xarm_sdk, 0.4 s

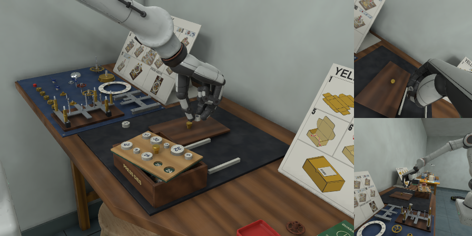R 681 20 105, 2 1 -100, 100 0 2, 12, tips 21 50 176, 34 83 178, 9 83 178, -14 59 84, -30 58 76. Base. Camera 178 -754 555, 44 78 -45, 87 -49 1
arm.set_servo_cartesian([681.2, 19.6, 104.6, 179.0, -0.4, 90.2])
arm.set_gripper_position(72)
arm.move_thumb(21.3, 50.4, 176.2)
arm.move_index(34.0, 83.3, 178.1)
arm.move_middle(8.9, 83.2, 177.5)
arm.move_ring(-14.0, 58.7, 83.9)
arm.move_little(-30.5, 57.8, 75.9)
base.move(0.0, 0.0, 0.0)

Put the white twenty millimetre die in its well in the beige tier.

arm.set_servo_cartesian([601.2, -38.5, 122.6, 180.0, -0.2, 90.2])
arm.set_gripper_position(0)
arm.move_thumb(22.2, 55.1, 174.9)
arm.move_index(33.5, 80.7, 177.3)
arm.move_middle(8.8, 81.3, 176.7)
arm.move_ring(-14.3, 58.7, 83.9)
arm.move_little(-30.1, 57.7, 76.3)
base.move(-0.2, -0.1, 0.0)
